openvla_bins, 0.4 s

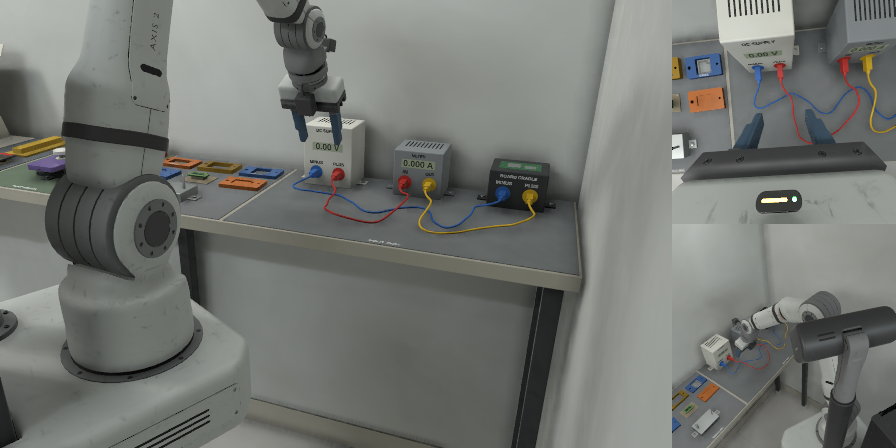R -30 -170 1090, 13 69 71, 94 14 -31, 60. Base. Camera 399, 1 -93 -38

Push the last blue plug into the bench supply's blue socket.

done
